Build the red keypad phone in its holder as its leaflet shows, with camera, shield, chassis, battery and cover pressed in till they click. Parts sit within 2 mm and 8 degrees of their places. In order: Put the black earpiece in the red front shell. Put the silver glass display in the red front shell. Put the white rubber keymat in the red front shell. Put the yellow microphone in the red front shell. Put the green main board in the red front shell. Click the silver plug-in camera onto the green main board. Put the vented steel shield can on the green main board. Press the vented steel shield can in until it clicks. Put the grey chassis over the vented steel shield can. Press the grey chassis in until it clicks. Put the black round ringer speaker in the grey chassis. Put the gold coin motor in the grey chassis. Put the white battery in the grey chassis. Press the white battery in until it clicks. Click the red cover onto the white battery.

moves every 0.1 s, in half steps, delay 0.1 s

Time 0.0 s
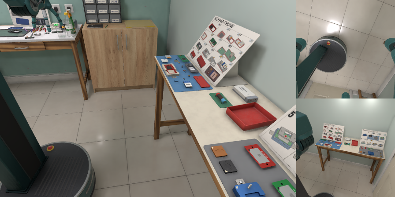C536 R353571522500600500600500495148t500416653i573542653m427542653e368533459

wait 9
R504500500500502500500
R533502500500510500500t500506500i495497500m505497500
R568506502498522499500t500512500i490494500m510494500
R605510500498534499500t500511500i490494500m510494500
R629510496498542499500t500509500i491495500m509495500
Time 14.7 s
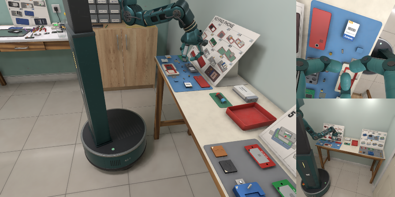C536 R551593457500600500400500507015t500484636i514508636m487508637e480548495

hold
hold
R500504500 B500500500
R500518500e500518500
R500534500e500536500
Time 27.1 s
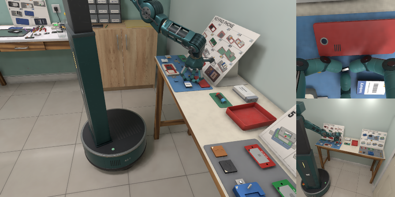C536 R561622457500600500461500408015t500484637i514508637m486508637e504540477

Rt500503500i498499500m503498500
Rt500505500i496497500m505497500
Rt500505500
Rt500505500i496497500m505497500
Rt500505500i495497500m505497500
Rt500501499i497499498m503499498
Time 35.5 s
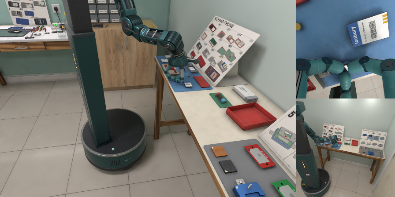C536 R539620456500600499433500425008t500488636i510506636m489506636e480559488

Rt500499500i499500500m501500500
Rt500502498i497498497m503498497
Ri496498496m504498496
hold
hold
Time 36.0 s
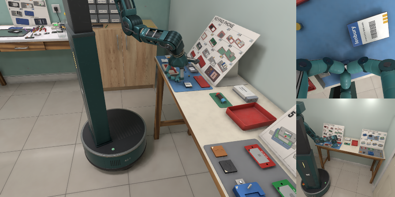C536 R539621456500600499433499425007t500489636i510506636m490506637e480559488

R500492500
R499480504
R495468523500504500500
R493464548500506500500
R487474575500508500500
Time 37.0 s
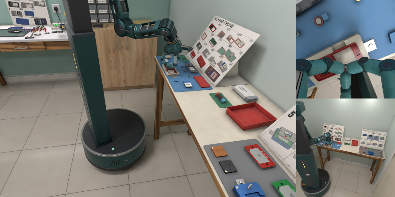C536 R534614484500600499426500433007t500489636i510506636m490506636e467566505

R486514581500508500500
R489524558502508500500
R495522531502506500500
R498516510
R500508500
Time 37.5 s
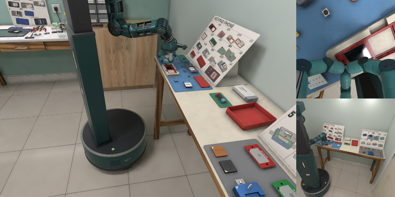C536 R532617499500600499422499437007t500488636i510506636m490506636e457567512

hold
hold
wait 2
R502500500t500502499i498498499m503498498
R502500502t500501499i498499499m502499498
R505502503i499499499
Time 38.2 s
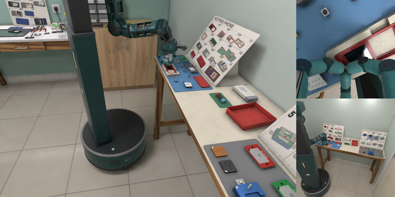C536 R532618499500600500422500437007t500488636i510506636m490506636e457567512

R505504505m501499499
R503504504
hold
Ri499499500
hold
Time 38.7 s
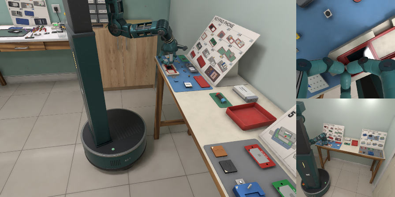C536 R532619500500600500422500437007t500488636i510506636m490506636e457567512

Ri500499500
hold
hold
R500498498m501499500
R501496496t500501500i499499499
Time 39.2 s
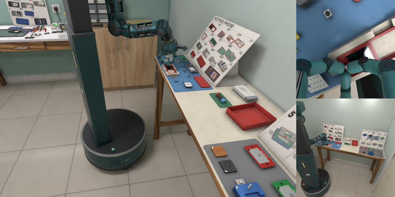C536 R532619500500600500422500437007t500489636i510506637m490506636e457567512

Rt500501500
Rt500499500
R498500502t500500499
R499502504
R499504504t500501500
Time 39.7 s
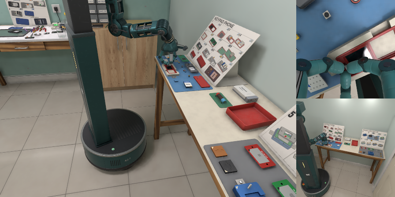C536 R533618499500600500422500437007t500488636i510506637m490506637e458567512

hold
hold
hold
hold
hold
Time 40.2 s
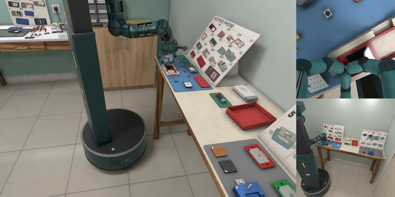C536 R532619500500600500422500437007t500488637i510506637m490506637e457567512

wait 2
Rt500500499i499500500m501500500
Rt500499500i501501500m499501500
Rt500498500i502501500m498501500
Rt500497500i503502500m497502500
Rt500494500i506503500m494503500
hold
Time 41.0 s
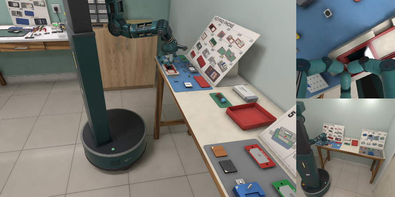C536 R532619500500600500422500437009t500487636i511506637m489506637e457567512

Rt500497500
hold
hold
R500498500
R500494500
R500492500
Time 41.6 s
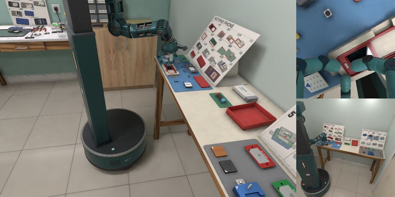C536 R532619500500600500422500437021t500482636i516509637m484509637e457567512

hold
hold
hold
R503476520500498500500t500495500i504503500m496503500
R505458546500496500500t500489501i509505500m491505500
R508464578500494500500t500488500i510506500m490506500
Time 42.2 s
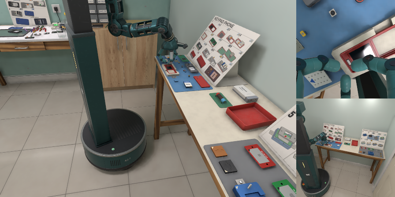C536 R533616501500600500422500437022t500481636i517510637m483510637e457567512

R509486600500494500500
R511498612500494500500
R511502610500494500500
R510508590502494500500
R506514566502494500500
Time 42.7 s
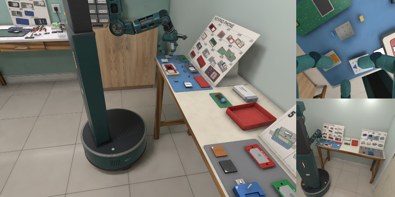C536 R535612528500600499426499432046t500469636i527515637m473515637e458567514

R504510536
R502504514
hold
hold
hold
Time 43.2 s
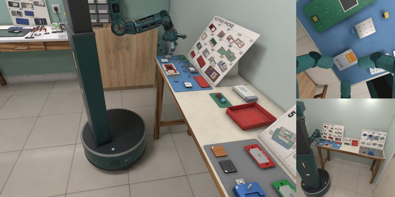C536 R536614535500600499428499431046t500469636i527515637m473516637e459567515

hold
R500518500
R502534498
R500534498
R500524500
R500514500
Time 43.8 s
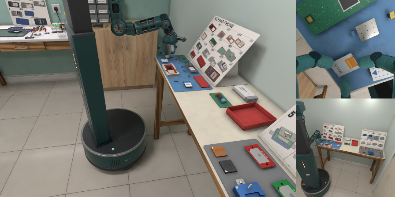C536 R536619534500600500428499431046t500469636i527515637m473516637e459567514

hold
hold
hold
Rt500504500i495497500m505497500
hold
Rt500504500
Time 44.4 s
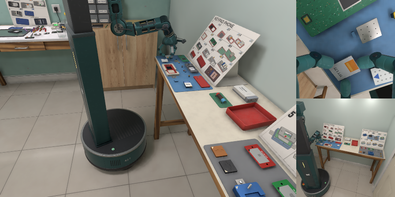C536 R536621534500600500428500431044t500469636i526515637m474515637e458567514

Rt500505500i495497499m505497499
Rt500500499i499499500m502499499
Rt500502498i497498498m505497497
Rt500503498i495497497m506496496
hold
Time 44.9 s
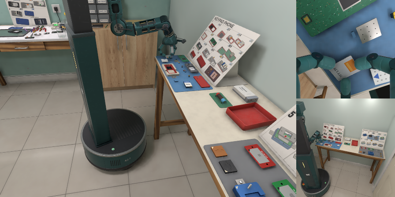C536 R536620534500600500428500431037t500472636i522513637m477513637e458567514

Rm505497497
hold
hold
R500492500
R499482496
R499470478500502500500
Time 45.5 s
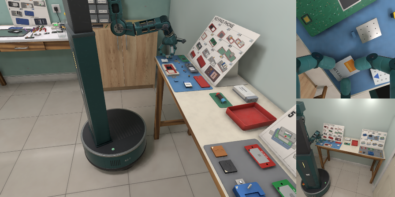C536 R536620534500600500428500431037t500472637i522513637m477513637e458567514

R499464456500504500500
R497474430500506500500
R496490410
R495500400498504500500
R496500397498506498500
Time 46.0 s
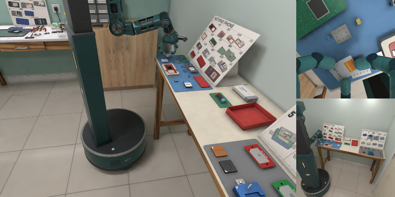C536 R536614524500600500426500433037t500472637i522512637m477513637e458567513

R497500399498506498500
R495502404498504500500
R496510420498504500500
R497520442496504501500
R499520470
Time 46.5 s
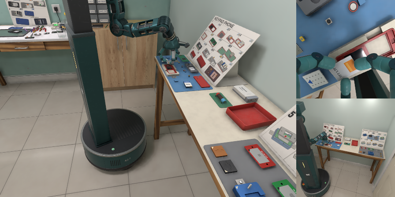C536 R534615496501600499423500436037t500472637i522512637m477513637e460567511

R500514490498502500500
hold
hold
hold
hold
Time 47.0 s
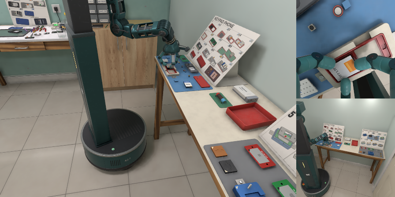C536 R534618492501600498422499438037t500472637i522512637m477513637e461567510

hold
R500502500
Rt500504498i496497498m504496498
R497504496
R497506494i496497498m504496498
Ri497498498m504496498
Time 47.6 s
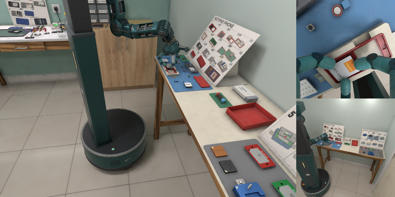C536 R534618492501600498422499438036t500472637i521512637m477513637e461567510

Ri497498498m504496498
Rm504496498
Rm504496498
Rm504496498
Rm504496498
Rm504496498
Rm504496498
Rm504496498
Rm504496498
Rt500504497m504496498
R498496500m504496498
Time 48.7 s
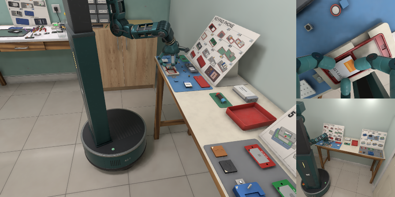C536 R534619492501600498422499438036t500472637i522512637m477513637e460567510

R498494502i497498498m504496498
Rm504496497
R500500502m504496497
R500502498m504496497
R501504496m504495497
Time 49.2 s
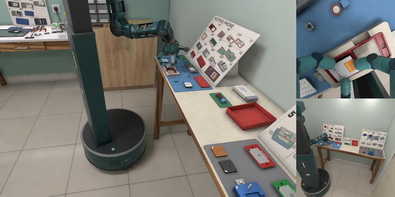C536 R534618492501600498422499438036t500472636i521512636m477513637e460567510

Rm504495498
Rm504495498
Rm504495498
Rm504495497
Rm504495497
Rm504495497
Rt500503498m504495497
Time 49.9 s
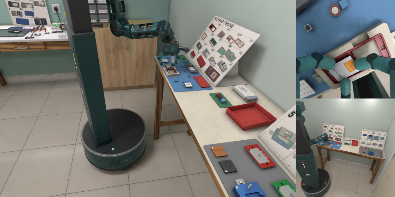C536 R534619491501600498422499438036t500472636i521512636m477513637e461567510

Rm504495497
Rt500504498m504495497
Rm504495497
Rm504495497
R500498500500498500500m504495498
R500496500m504495498
R500496500500498500500m504495498
Rm504495497
R500502500500502500500m504495497
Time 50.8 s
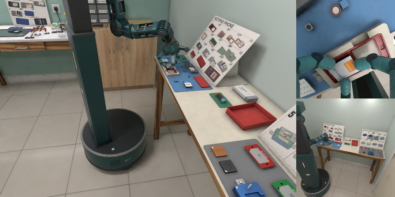C536 R534618491501600498423499437036t500472636i521512636m477513637e461567510

R500504500500506500500m504495497
Ri498498498m504495497
Rm504495497
Rt500503499m504495498
Rm504495498
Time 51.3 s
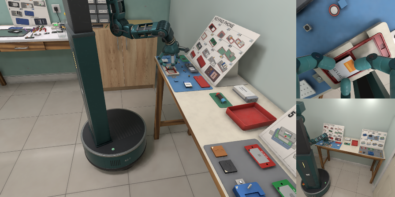C536 R534619491501600498421499439037t500472636i521512636m477513637e460567510

Rm504495498
Rt500504498m504495497
Rm504495497
Rm504495497
Rm504495497
Rm504495497
Rm504495497
R498498502m504495497
R494496503m504495497
Rm504495497
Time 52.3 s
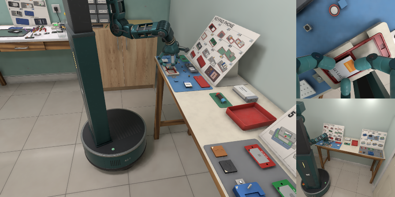C536 R534619491501600498421499439037t500472636i521512636m477513637e460567510

Rm504495497
R504502499m504495497
R506504497m504495497
R506504497m504495497
Rm504495497
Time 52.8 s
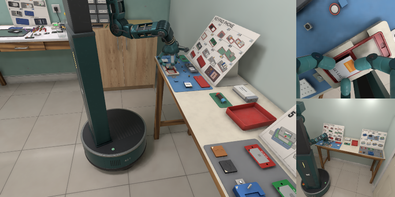C536 R534619492501600498421499439037t500472636i521512636m477513637e460567510

Rm504495497
Rm504495497
Rm504495497
Rm504495497
Ri498499499m504495497
Rm504495497
Rm504495498
Rm504495498
Rt500503498m503496498
Rt500501500i499500500m501499500
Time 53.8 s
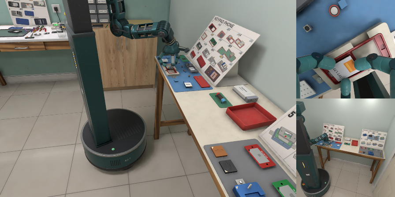C536 R534619491501600498421499439037t500472636i521512636m477513637e460567510

Rt500499500i501500500m499500500
Rt500498500i501501500m499501500
Rt500497500i502501500m498501500
Rt500496500i505503500m496502500
Rt500498500
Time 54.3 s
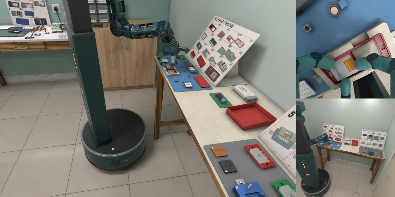C536 R534619491501600498421499439039t500470636i522513636m476514637e460567510

hold
hold
R500496500
R500492500
hold
